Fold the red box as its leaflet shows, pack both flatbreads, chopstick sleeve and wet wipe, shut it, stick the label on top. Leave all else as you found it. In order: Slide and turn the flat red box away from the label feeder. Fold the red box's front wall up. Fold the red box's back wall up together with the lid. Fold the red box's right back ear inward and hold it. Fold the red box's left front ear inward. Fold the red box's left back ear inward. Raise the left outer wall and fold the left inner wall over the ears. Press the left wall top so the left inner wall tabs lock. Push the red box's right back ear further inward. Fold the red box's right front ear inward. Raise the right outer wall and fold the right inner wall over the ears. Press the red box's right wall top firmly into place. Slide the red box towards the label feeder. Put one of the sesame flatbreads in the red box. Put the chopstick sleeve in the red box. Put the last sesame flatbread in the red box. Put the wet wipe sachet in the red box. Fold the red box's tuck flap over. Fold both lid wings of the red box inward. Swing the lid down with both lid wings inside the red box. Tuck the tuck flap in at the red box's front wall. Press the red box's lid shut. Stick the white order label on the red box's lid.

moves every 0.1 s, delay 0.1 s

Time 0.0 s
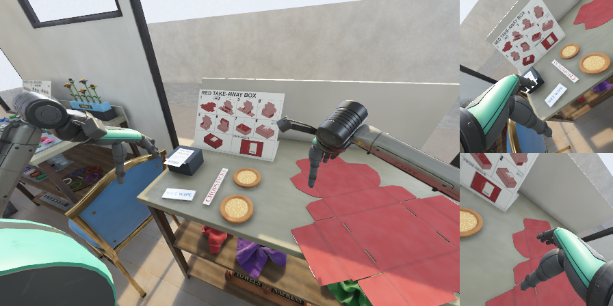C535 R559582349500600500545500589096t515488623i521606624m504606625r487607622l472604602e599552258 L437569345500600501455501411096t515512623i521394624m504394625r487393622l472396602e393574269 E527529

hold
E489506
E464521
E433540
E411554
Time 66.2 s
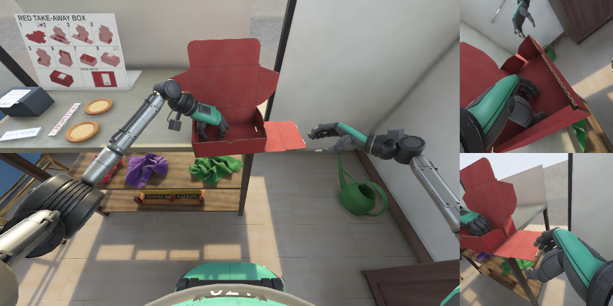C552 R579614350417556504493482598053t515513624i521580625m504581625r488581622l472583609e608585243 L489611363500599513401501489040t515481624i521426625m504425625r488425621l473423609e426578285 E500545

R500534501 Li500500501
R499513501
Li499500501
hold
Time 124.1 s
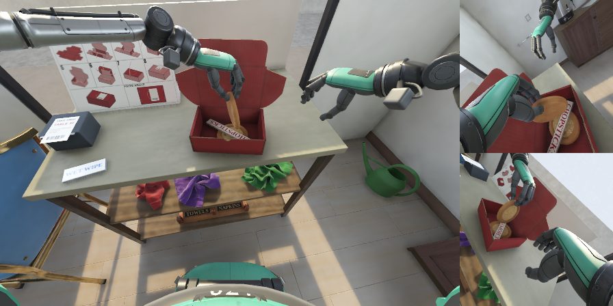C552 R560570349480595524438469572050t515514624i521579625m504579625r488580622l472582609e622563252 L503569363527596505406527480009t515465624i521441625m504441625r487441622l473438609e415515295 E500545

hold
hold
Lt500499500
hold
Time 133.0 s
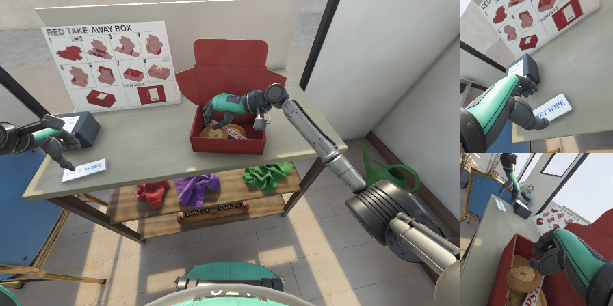C552 R488593358460591513416458534019t515530624i521564625m504564625r488564622l472566609e580581282 L388599329500600499538499407066t515494625i521413625m504413625r488413622l473411609e395581228 E500545

R499483495494535490500t500483500i500517500m500516500r500512500l499515500
R499487498494536492500t500483500i500517500m500517500r500516500l500519500
R499490501494537494500t500482500i500517500m500517500r500516501l500518498
R499494503495538496500t500482500i500517500m500517500r500518500l501515496
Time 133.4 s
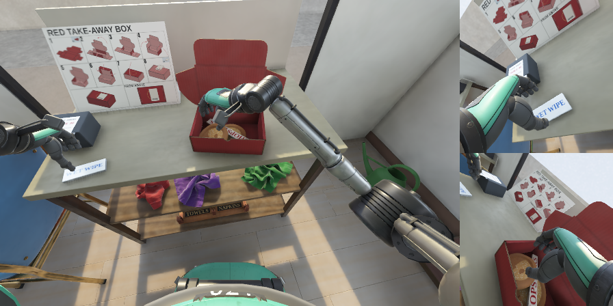C552 R489587357481596520442472576063t515508624i521586626m504586626r488583622l472590609e576581283 L388599329500600499538499407066t515494625i521413625m504413625r488413622l473411609e395581228 E500545

R499497504495538497500t500482499i499514500m500517499r500517499l501510496e470500508
R500499504495538498500t500485498i500513498m500515499r500515499l500508496e471493512
R500501505496538498500i500508499m500509500l499508496e466492511
R500502506496538499500i500505499m500504500r500507500e460492509
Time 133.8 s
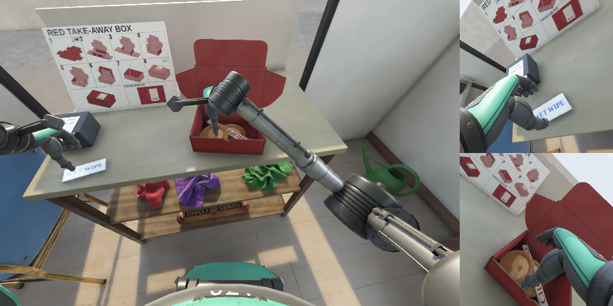C552 R489586359495598521491479597096t515489623i521604624m504605625r487602622l472602604e563580287 L388599329500600499538500407066t515494625i521413625m504413625r488413622l473411609e395581228 E500545

R500503506496538499500t500499500e459488509 L500500500
R500503506496538499500e465477516
R499503506496537499500e470465521
R500503507496537499500e470459520
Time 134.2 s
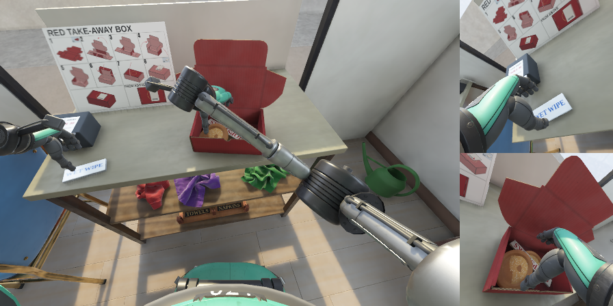C552 R489587361505599516544484588096t515487623i521606624m504606625r487607622l472604602e548571293 L388599329500600499538499408066t515494625i521413625m504413625r488413622l473411609e395581228 E500545

R501501506496535500500e469460515
R501500503498522500500e479475508
R501499501499508500500
R501500500
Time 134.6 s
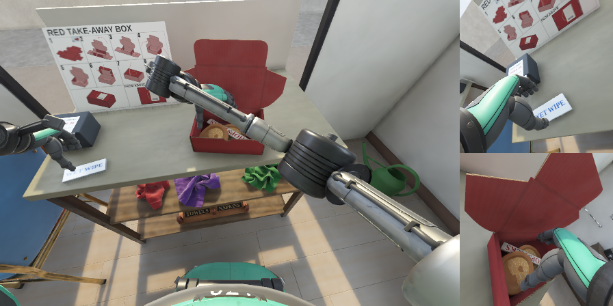C552 R490588363510599510571486569096t515488623i521606624m504606625r487607622l472604602e540560297 L388599329500600499538499408066t515494625i521413625m504413625r488413622l473411609e396581228 E500545

hold
hold
Rt500497499i500504498m500502499
Rt499489495i500512494m500509496r500505498l500502499
Rt499483490i500518489m500516491r500509495l499507495
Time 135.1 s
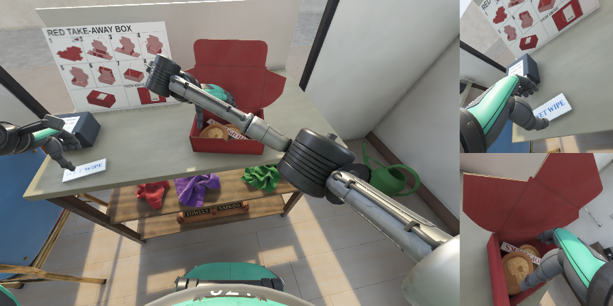C552 R490588362510599509571486569096t515486622i521607624m504608624r487607622l472604602e540560297 L388599329500600499538499407066t515494625i521413625m504413625r488413622l473411609e396581228 E500545

Rt501481486i500520485m500516488r500518488l498515488
Rt503487489i500515488m500515488r500518486l498516485
Rt501493493i500508491m500509492
Rt498498497r500507494
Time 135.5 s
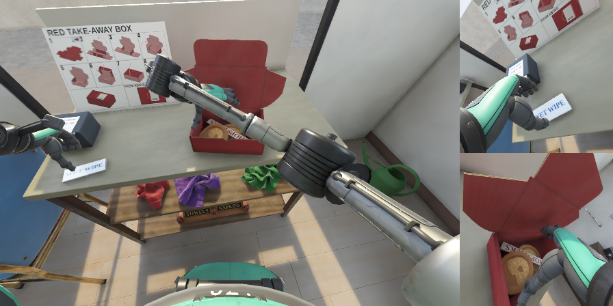C552 R490588363510599509571486569096t517465608i521628610m504628611r487627608l470619590e540560297 L388599329500600499538499407066t515494625i521413625m504413625r488413622l473411609e395581228 E500545

Ri500501498l500504496
Rt499502502i500495504m500497503r500497503l501496504
R500502500t500508507i500489509m500491508r500490508
R501504501t501511509i500488509m500488509r500488509l501496504e502498502
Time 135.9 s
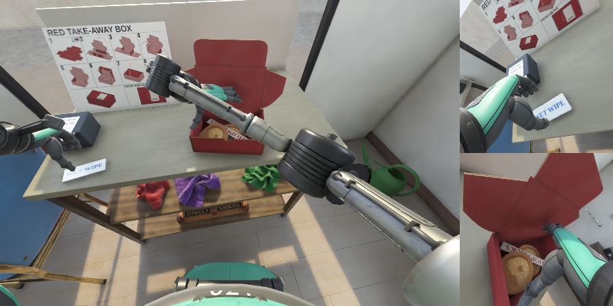C552 R490588363510599509571486569096t515465608i521627610m504628610r487628607l471619590e540560297 L388599329500600499538499407066t515494625i521413625m504413625r488413622l473411609e395581228 E500545

R501505501t501506506i500499500m500499500r500494504e503496503
R501507501t500501501i500500499m500501499r500496503l500498502e503497502
R499516499i500498502m500497503e503498502
R498525498501500499500t500501500i500497503m500496504e503499502
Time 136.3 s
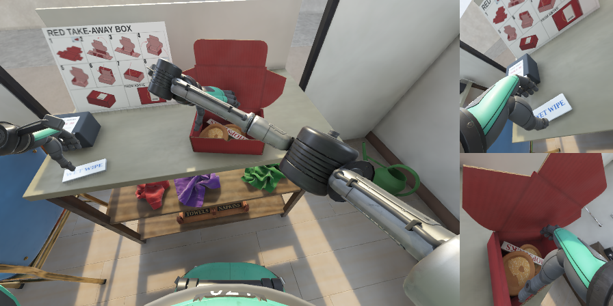C552 R490591363510599509571486569096t515473615i521621614m504623614r487619614l472616594e541559298 L388599329500600499538500407066t515494625i521413625m504413625r488413622l473411609e395581228 E500545

R497529498t500503502i500497503m500496503e502499501
R497529497t500502500i500499500m500499500e500498500
R497524496501500499500t500503501i500498501m500498500e497497500
R496518495502500498500t500501501m500499500e495497500
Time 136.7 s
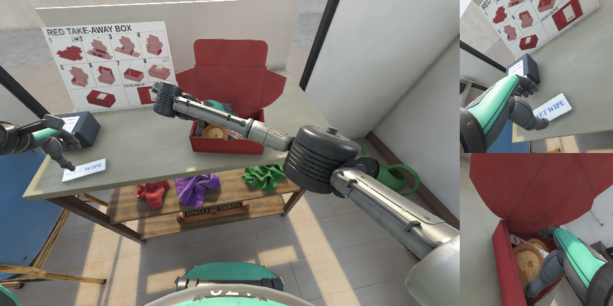C552 R489604362511599511571485569096t515475615i521617617m504618618r487618615l472615595e541558298 L388599329500600499538500407066t515494625i521413625m504413625r488413622l473411609e396581228 E500545

R497515497t500502501i500498501e495499500
R498513499t500500501i501500500e497500500
R500508499500500500500i500501500
hold
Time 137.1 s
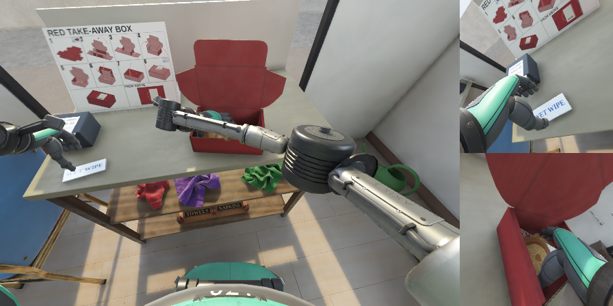C552 R488610361513598512570482569096t515477617i521616618m504617618r487618615l472615595e540558298 L388599329500600499538499407066t515494625i521413625m504413625r488413622l473411609e395581228 E500545

hold
R500499500t500499499
Rt500502501i500496503m500498502r500497502l500497502
Rt500508504i500490506m500493505r500492505l500492506
R501499501t500511506i500492504m500489507r500489506l500490507e500496502
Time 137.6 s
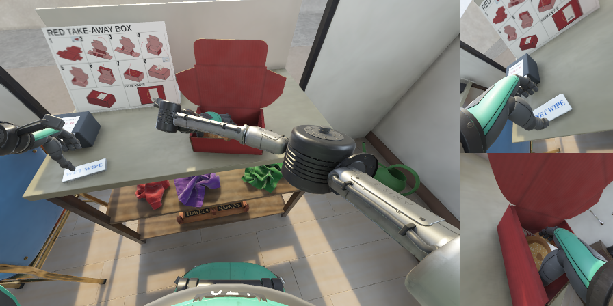C552 R488610361513598512570482569096t515478618i521615620m504616619r487616616l472612596e540558298 L388599329500600499538499407066t515494625i521413625m504413625r488413622l473411609e395581228 E500545

Rt500507504i500494503m500499501r500495503l500494504e501494503
R502499501t500505501i500493503m500498500r500493502l500495503
Rt500506501i500492503m500497501r500492501l500495503
R502500501t500505501m500496502
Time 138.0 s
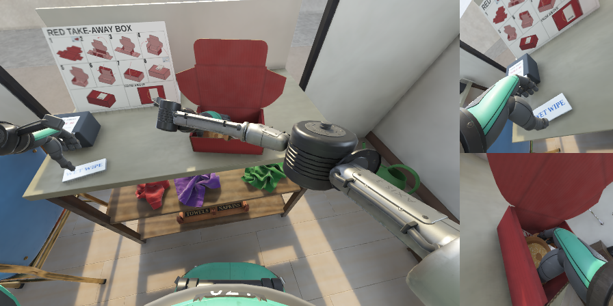C552 R488609361513598512570482569096t515484621i521606624m504610623r488605621l472603603e540556299 L388599329500600499538499407066t515494625i521413625m504413625r488413622l473411609e395581228 E500545

R501500501
R501500501
hold
hold
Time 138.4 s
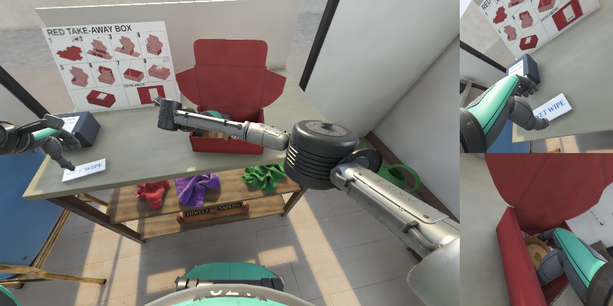C552 R489609362513598512570482569096t515487622i521602625m504607625r488600622l472600605e540556299 L388599329500600499538499407066t515494625i521413625m504413625r488413622l473411609e395581228 E500545

hold
hold
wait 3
R502494502499500501500
R505488505498500502500
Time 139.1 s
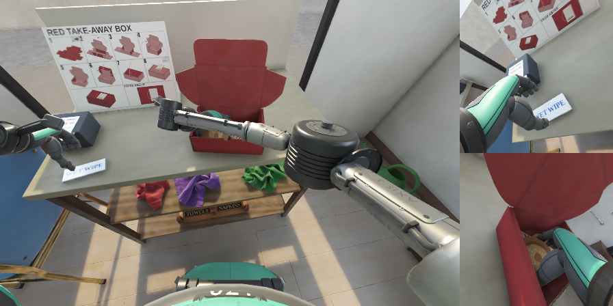C552 R489609362513598512570482569096t515488622i521602626m504607625r488600622l472600605e541556299 L388599329500600499538499407066t515494625i521413625m504413625r488413622l473411609e395581228 E500545

R511484507497500504500e514487508
R516486508496500505500e520484509
R517493507496500504500t500499501i500504499m500498501r500506500l500504498e519490506
R510499504i500502499m500499500r500502500l500502499
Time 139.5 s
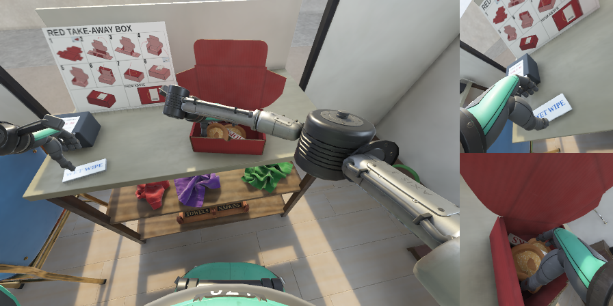C552 R494604365507599507571490569096t515488622i521601626m504607625r488601622l472600604e548551302 L388599330500600499538499407066t515494625i521413625m504413625r488413622l473411609e395581228 E500545

R503500502499500501500t500502501i501500500m500499500r500498500l500499501
Ri500503499r500502500l500501499
hold
Rt500503501i500503499m500498500r500502500l500502499
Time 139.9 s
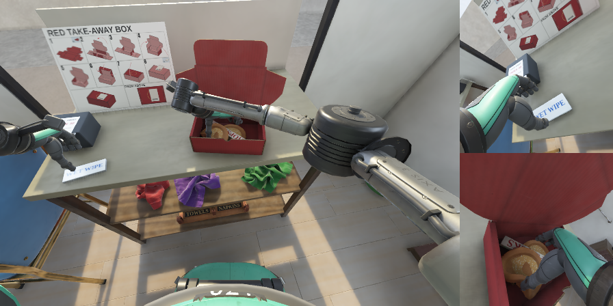C552 R495604365506600506571492570096t515488623i521602626m504606625r487604622l472601604e549551302 L388599329500600499538499407066t515494625i521413625m504413625r488413622l473411609e396581228 E500545

R494498496503499497500t500503501
R486496492507497494500
R481495489509495491500
R480495488509495491500t499500500
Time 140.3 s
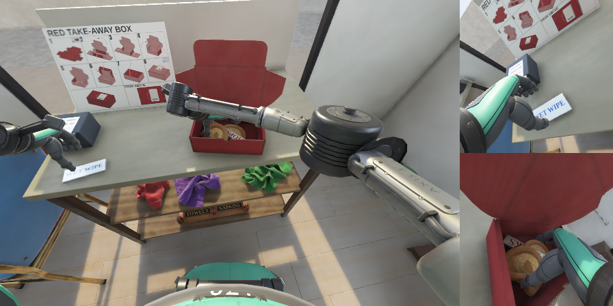C552 R491603363511599512569483571096t515491624i521602626m504604625r487604622l472603603e544551301 L388599329500600499538499407066t515494625i521413625m504413625r488413622l473411609e395581228 E500545

R485504490508497492500
R493516494505499495500t500499500
R501516499503500497500
R506507504
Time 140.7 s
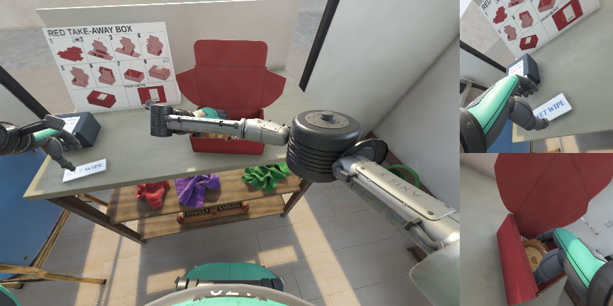C552 R487606360521595523563470571096t515490624i521602626m504604625r487604622l472603603e539553299 L388599329500600499538499407066t515494625i521413625m504413625r488413622l473411609e396581228 E500545

R509501507
R510500508
R510500508501499499500t500503501
R509500508
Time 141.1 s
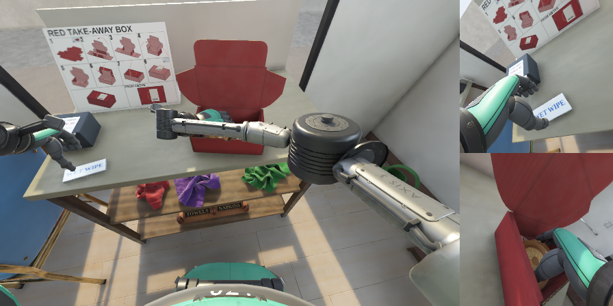C552 R490607363521595523563469571096t515487623i521602626m504604625r487604622l472603603e542553300 L388599330500600499538500407066t515494625i521413625m504413625r488413622l473411609e396581228 E500545

R505495504500500500500t500504501
R498487498498500502500t500505501e502491504
R496469496497496503500t499504501
R499449498496489503500t499500500
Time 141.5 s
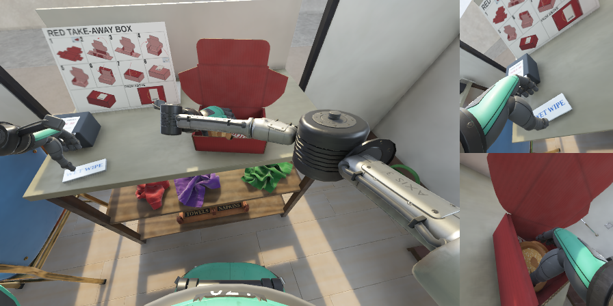C552 R491603364519596522563471572096t515492624i521602626m504604625r487604622l472603603e545549302 L388599329500600499538499407066t515494625i521413625m504413625r488413622l473411609e395581228 E500545

R513447497497481503500t500498499
R528457492498475502500e568478506
R539469487498471501500t500499500e579481497
R544478485499470500500e583486485
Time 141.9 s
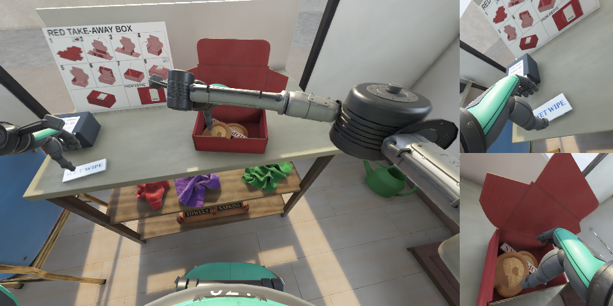C552 R498583362510597523539475589096t515491623i521602626m504604625r487604622l472603603e572540304 L388599329500600499538499407066t515494625i521413625m504413625r488413622l473411609e396581228 E500545

R547483484500470500500e584491473
R550485484500470500500e581491462
R554488486500470500500e579492449
R560491488501470501500e573492436
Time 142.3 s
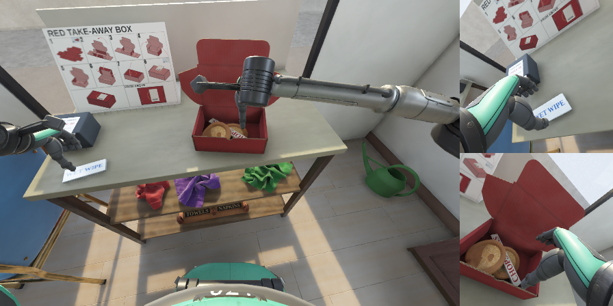C552 R518575355499597525496475597096t515490624i521602626m504604625r487604622l472603603e606536288 L388599329500600499538499407066t515494625i521413625m504413625r488413622l473411609e396581228 E500545

R563493489502470502500e563492427
R562493490502471502500e547491429
R557493491502474502500
R550493494502478502500
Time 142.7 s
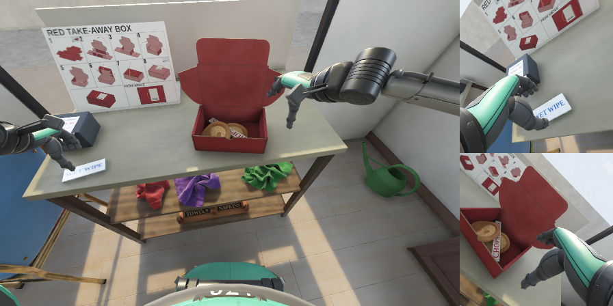C552 R544572351487596525456472585096t515490624i521602626m504604625r488604622l472603603e627532259 L388599329500600499538499407066t515494625i521413625m504413625r488413622l473411609e395581228 E500545

R546494496502480502500
R532496498502486501500
R515498500
hold
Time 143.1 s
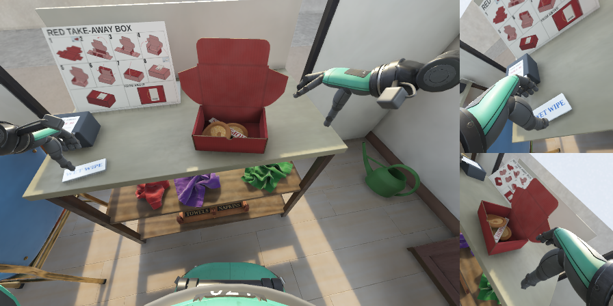C552 R559570349480595524437469571096t515490624i521602626m504604625r488604622l472603603e630532249 L388599329500600499538499407066t515494625i521413625m504413625r488413622l473411609e395581228 E500545

R500501500499500500500
hold
hold
R500500500
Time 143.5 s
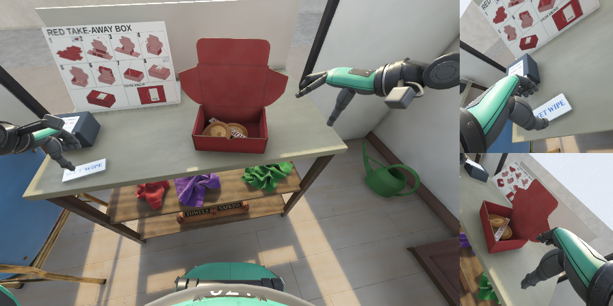C552 R560570349480595523437469571096t515490624i521602626m504604625r488604622l472603603e630532249 L388599329500600499538499407066t515494625i521413625m504413625r488413622l473411609e395581228 E500545

hold
Rt500499500i500503499
Rt500498500i500504499m500501501r500501500
Rt500498499m500502500r500502500l500501499
Rm500502500l500502499
Rr500501500
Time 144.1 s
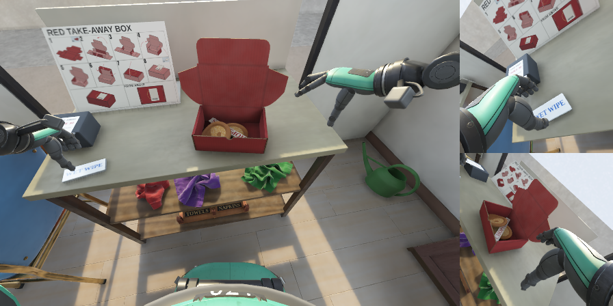C552 R560570349480595523437469571096t515488623i521605624m504605625r487606622l472602604e630532249 L388599329500600499538499407066t515494625i521413625m504413625r488413622l473411609e395581228 E500545

hold
hold
hold
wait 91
L500516497
